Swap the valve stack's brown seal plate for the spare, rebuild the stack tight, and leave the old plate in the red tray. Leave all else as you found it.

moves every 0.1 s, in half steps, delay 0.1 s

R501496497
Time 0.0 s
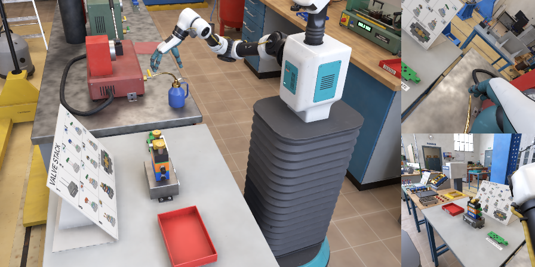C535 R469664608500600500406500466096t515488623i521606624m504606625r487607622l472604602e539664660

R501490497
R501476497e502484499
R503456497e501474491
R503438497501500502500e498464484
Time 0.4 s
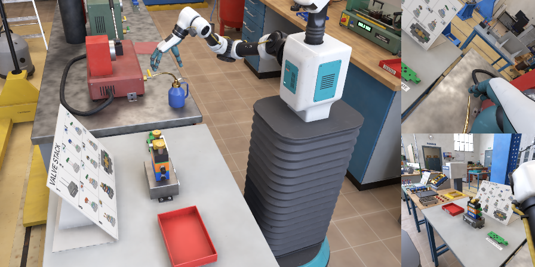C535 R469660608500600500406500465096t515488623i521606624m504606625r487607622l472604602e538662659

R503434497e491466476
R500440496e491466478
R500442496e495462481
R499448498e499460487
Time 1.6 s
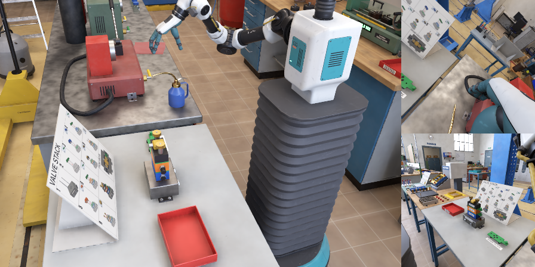C535 R469643608500600500406500465096t515488623i521606624m504606625r487607622l472604602e537651652

B500503501
B501511503
B503522506
B504534508
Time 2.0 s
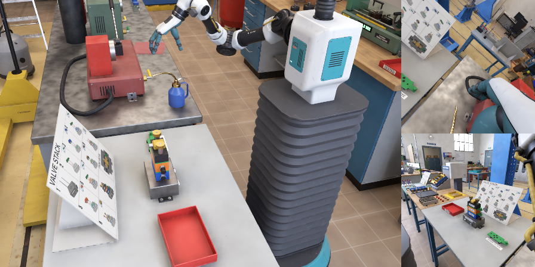C535 R470643604500600500406500465096t515488623i521606624m504606625r487607622l472604602e537651646

B505544511
R500494489 B505553514
B506560516
B507566517
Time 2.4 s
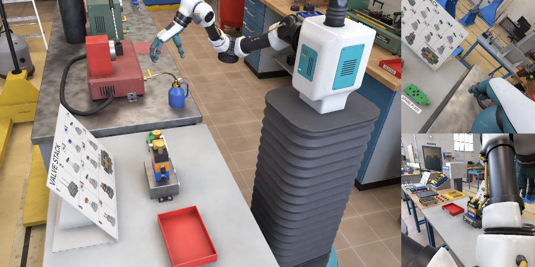C535 R474642577500600500408500461096t515488623i521606624m504606625r487607622l472604602e539651623

B507568517
B507569518
B507570518
B507567517
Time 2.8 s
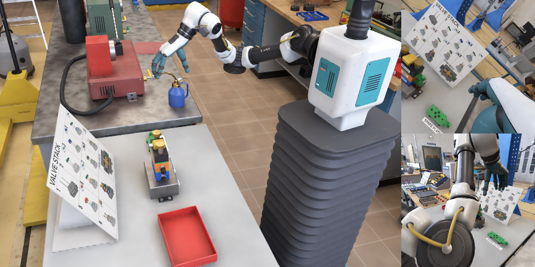C535 R480643543500600500410500457096t515488623i521606624m504606625r487607622l472604602e543650593

B506562516
B506555514
B505547512
B504537510
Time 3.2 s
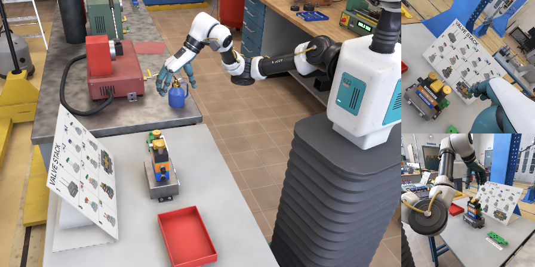C535 R487642514500600500412500453096t515488623i521606624m504606625r487607622l472604602e548650568

B503527507
B502515504
hold
hold
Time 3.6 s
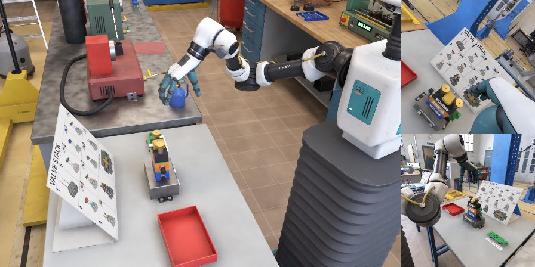C535 R489642505500600500412500452096t515488623i521606624m504606625r487607622l472604602e550650560

hold
hold
hold
hold
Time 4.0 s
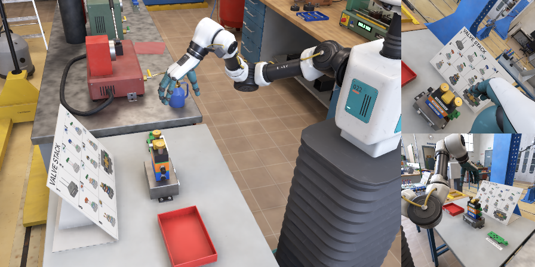C535 R489643506500600500412500452096t515488623i521606624m504606625r487607622l472604602e550650560

hold
hold
hold
R492508495
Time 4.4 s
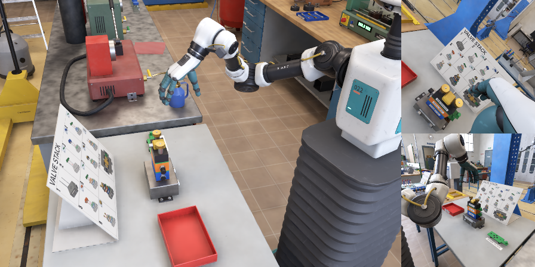C535 R489642506500600500412500452096t515488623i521606624m504606625r487607622l472604602e550650560

R481518488
R462534480501504502500
R451544478499508503500
R446552476498514501500
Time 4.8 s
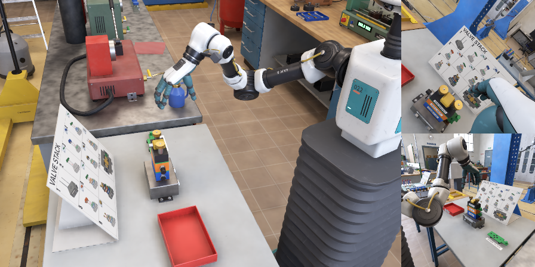C535 R483648504499600500411499454096t515488623i521606624m504606625r487607622l472604602e548658548

R445552478500518500500
R448550477500522500500
R453548477502524499500
R463538482503522501500
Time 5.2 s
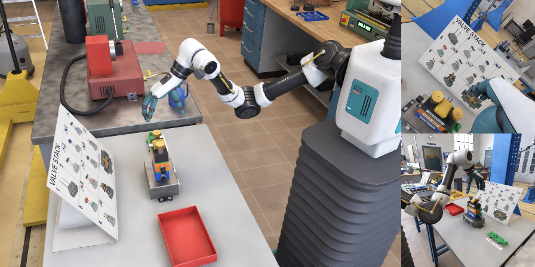C535 R473659500500600499406500465096t515488623i521606624m504606625r487607622l472604602e548665532

R473526487503518501500
R487510494
R497502497
hold
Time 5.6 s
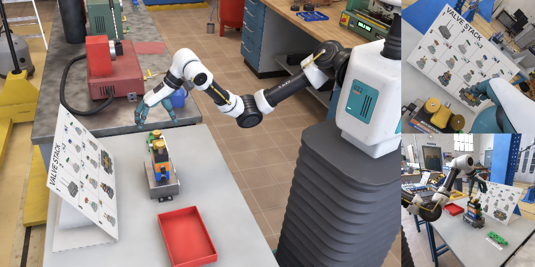C535 R469662498500600500404500473096t515488623i521606624m504606625r487607622l472604602e548667525

hold
hold
hold
R505492496
hold
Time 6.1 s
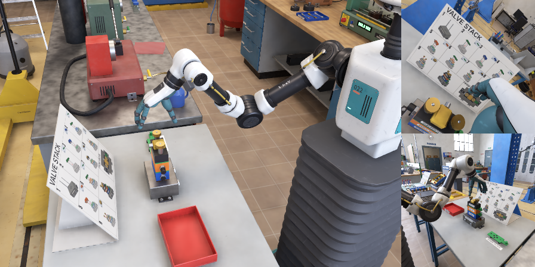C535 R469663498500600500404500473096t515488623i521606624m504606625r487607622l472604602e548667525

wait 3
Rr500498500
Ri501500500m501500500r500475500l501490505
Ri502500500m502500500r501445484l504460505
Rr502440459l507437484
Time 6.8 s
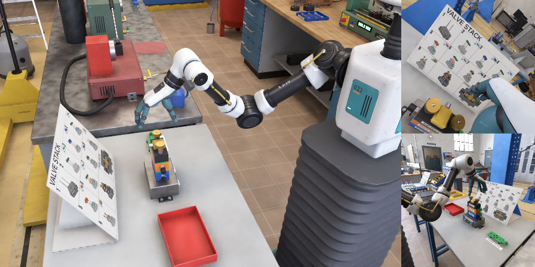C535 R469662498500600500404500473096t515488623i522606624m504606625r487593622l472599605e548667525

Ri502500500r502460446l506447458
Rr501486460l503474456
Rr501498482l501496471
hold
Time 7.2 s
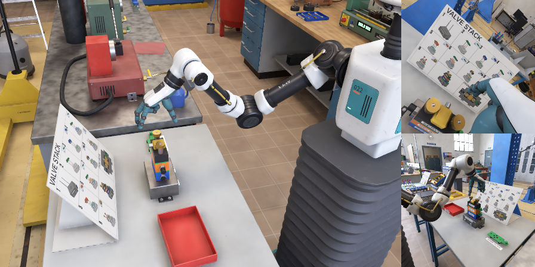C535 R469662498500600500404500473096t515488623i524605624m506606625r489540569l479538567e548667525

R505496496t500506501i500491501m500493500r500500498l500500495
R506502481t500512501i500485501m500488500r500500499
R510512464t500513501i500486501m500488500
R511530449t500513500i500489500m500488500
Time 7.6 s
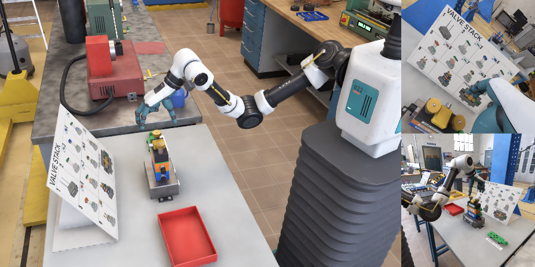C535 R470663496500600500404500473085t515496624i524594626m506598625r490540566l478539560e548668521

R512546446t500512500i500489500m500488500
R508550465t500513500i500489500m500488500
R504544488t500513500i500489500m500488500
R503526501t500512500i500494500m500488500
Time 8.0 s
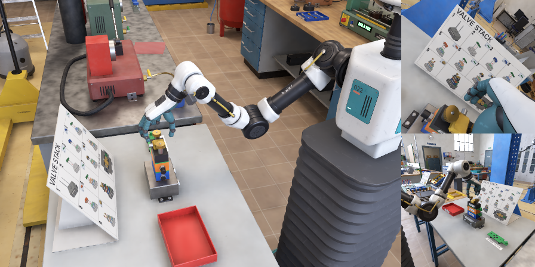C535 R471671488500600500404500473056t515511624i524581626m506583625r490540566l478539560e553673515

Ri500495500m500495500
Rt500502500i500496500m501495500
Rt500498500i500499500m501500500
Rt501512498i499493499m500492498r500500499l501501499
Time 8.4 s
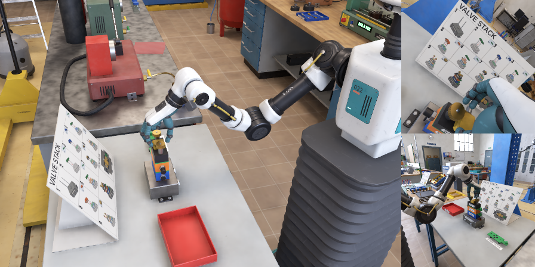C535 R471674488500600500404500473039t515520624i524574626m506575625r490540566l478539560e554674515

Rt500501500i500498500m500499500r500500501l501500500
Rt501515497i499491498m499492498r500500499l501500499
Rt499496501i500502500m500502501r500500501l500500501
hold
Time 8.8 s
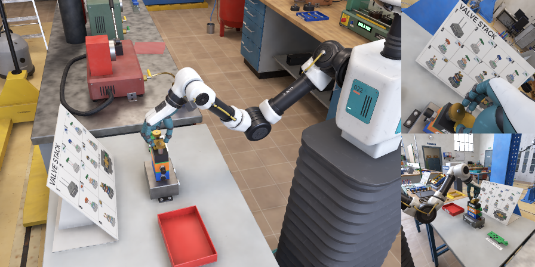C535 R471674488500600500404500473026t516528623i523568625m506569624r490540566l479539559e554674515

Ri501505501
hold
hold
R518496514500502500500
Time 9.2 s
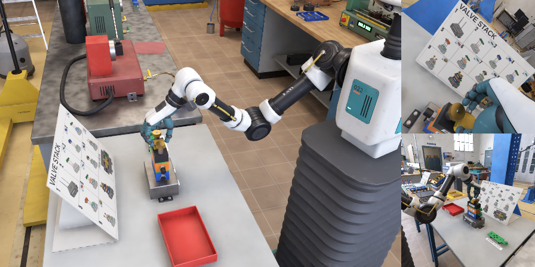C535 R471674488500600500404500473035t515522625i524572625m506572625r490540566l479539560e554674515

R533498526
R540498509
R534498476
R525496452
